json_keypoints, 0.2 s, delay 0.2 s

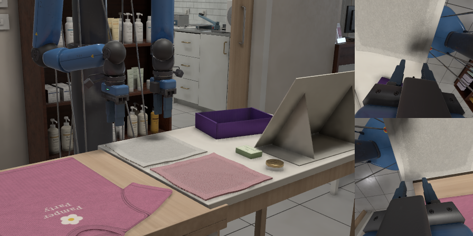R 304 -138 874, 0 0 -100, 100 0 0, 44. L 306 54 874, 0 0 -100, -100 0 0, 45. Base. Camera 1555 -871 1272, -76 60 -26, 62 79 2
{"right": {"points": [304.3, -138.3, 993.9, 272.3, -138.3, 873.9, 335.8, -138.2, 873.8]}, "left": {"points": [305.5, 53.8, 993.6, 272.9, 54.1, 873.6, 338.2, 54.1, 873.6]}, "base": [0.0, 0.0, 0.000]}

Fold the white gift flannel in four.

{"right": {"points": [302.0, -135.6, 958.7, 271.5, -135.2, 838.7, 332.1, -136.0, 838.6]}, "left": {"points": [304.5, 55.9, 958.5, 273.3, 56.9, 838.5, 335.6, 55.9, 838.5]}, "base": [0.0, -0.1, 0.000]}
